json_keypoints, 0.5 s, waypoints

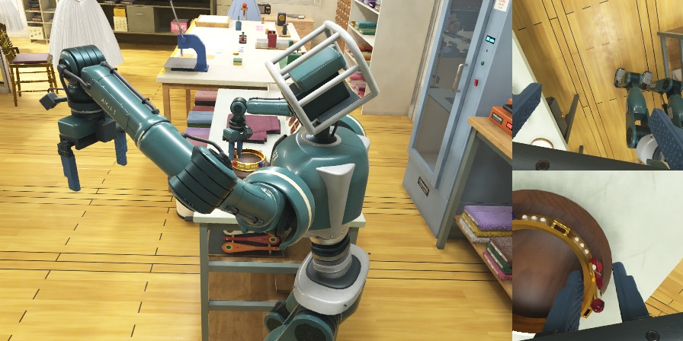R 499 -381 97, 2 7 -100, 26 96 7, 31. L 328 433 458, 0 0 -100, 0 -100 0, 110. Base. Camera -269 930 870, 40 -78 -48, -88 -48 5
{"right": {"points": [496.5, -389.0, 217.1, 492.6, -405.3, 95.6, 505.7, -356.7, 99.2]}, "left": {"points": [327.9, 433.3, 577.6, 328.1, 368.2, 457.6, 327.9, 498.2, 457.5]}, "base": [0.0, 0.0, 0.000]}

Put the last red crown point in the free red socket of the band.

{"right": {"points": [490.4, -398.1, 288.4, 486.3, -414.4, 167.0, 501.1, -366.2, 170.5]}, "left": {"points": [327.7, 433.4, 577.6, 327.9, 368.3, 457.6, 327.7, 498.3, 457.5]}}
